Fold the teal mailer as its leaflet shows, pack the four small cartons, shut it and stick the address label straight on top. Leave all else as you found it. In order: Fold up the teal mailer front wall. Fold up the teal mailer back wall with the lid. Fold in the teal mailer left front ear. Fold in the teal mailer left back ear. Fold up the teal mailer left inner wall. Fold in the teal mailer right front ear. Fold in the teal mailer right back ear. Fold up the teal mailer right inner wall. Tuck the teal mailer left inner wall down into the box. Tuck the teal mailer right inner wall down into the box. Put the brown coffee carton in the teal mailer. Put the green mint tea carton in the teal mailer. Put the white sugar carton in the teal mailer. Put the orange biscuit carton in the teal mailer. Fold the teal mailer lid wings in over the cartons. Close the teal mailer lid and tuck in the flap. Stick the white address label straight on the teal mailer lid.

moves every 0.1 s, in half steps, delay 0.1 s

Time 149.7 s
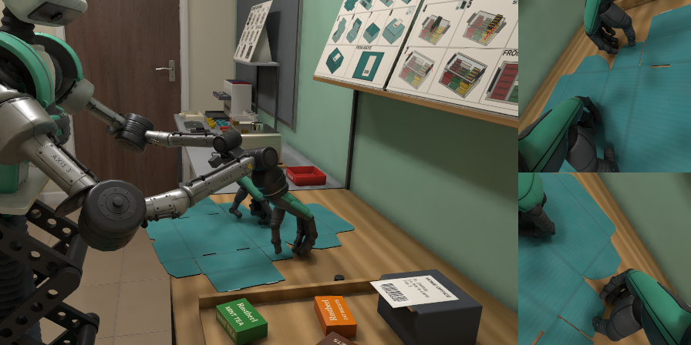C516 R519609479492598480588516544031t515524624i521569625m504570625r488570622l472573609e443567417 L498613522486599506408485536029t516484607i516423607m506457575r490460566l479461560e410565573

Ri500499500 L523504511i499497501
L523504509
L521504507i499496502
L513504506
Ri500500499 Li499496502
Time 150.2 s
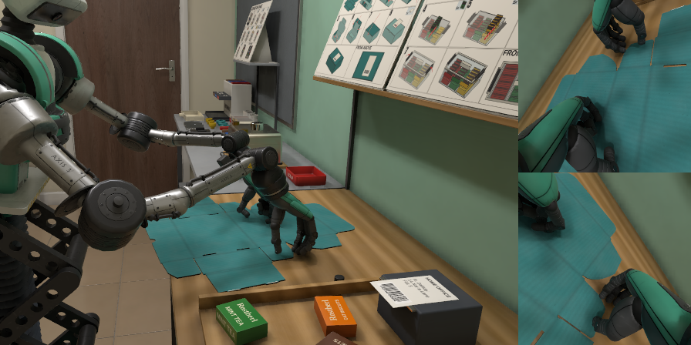C516 R519609479492598480588516544031t515524624i521569625m504570625r488570622l472573609e443567417 L503613524486599505408485536029t516484607i516423607m506457575r490460566l479461560e413564571

L502504502
Li499495502
R500498500t500497500i500503500m500503500r500503500l500503500 L500498502502498500500
R498480500502492500500t500491500i500510501m500509500r500509500l500508500e505490489 L496466502501486492500
R496460502504484500500t500486500i500517501m500514500r500512500l501510500 L486434498502474486500
R483454510506474501500t500483500i500518500m500516500r500514500l501513500 L455434491502470480500i500501499
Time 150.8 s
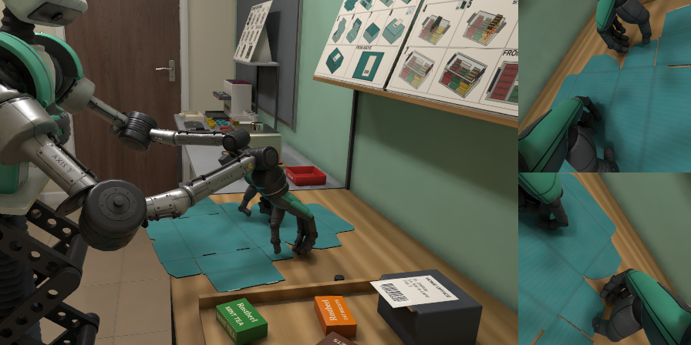C516 R519608479492598480587516546037t515521625i521573625m504573625r488574622l472576609e444567416 L503610525488599505407487533031t516484607i515419609m506457575r490460566l479461560e413564572

R469464521508468501500t500482500i500517500m500517500r500516500l500514498 L421462483502468480500i501503499e449520540
R460482530508464501500t500484500i500513500m500515500r500516500l500512497 L402488480502468480500
R456494533508464501500r500512500l499510496 L398498480502468482500
R454502535508464503500 L398502478502468482500
R454502533508464503500 L398502478502468482500
